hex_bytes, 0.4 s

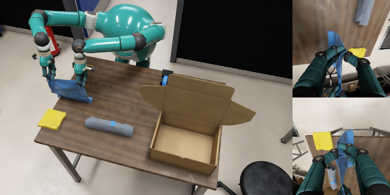R -539 1009 891, -7 97 -24, 24 25 94, 0, tips 0 -5 145, 12 0 145, -12 5 148. L -354 1011 842, -12 97 -22, -23 -25 -94, 0, tips 0 4 145, 12 0 146, -12 -4 147. Base. Camera 1184, 1 80 60, 100 -1 0

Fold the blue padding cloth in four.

7F69795887C47C180DFFF8008008008008008008008008007E268B5838217FB815FFF800800800800800800800800800800800800
